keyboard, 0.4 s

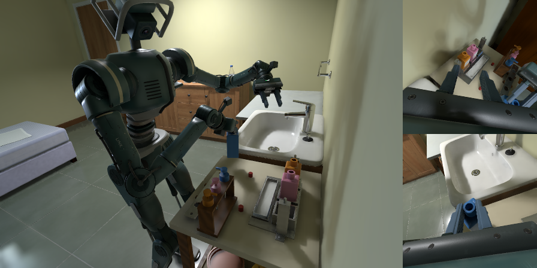R 101 363 812, 49 58 65, 80 0 -60, 23. L 263 261 805, 3 53 -85, -100 1 -3, 42. Base. Camera 546, -3 42 91, 100 8 0

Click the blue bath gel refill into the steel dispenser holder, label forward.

R> d21 r63 s62 e4 x10
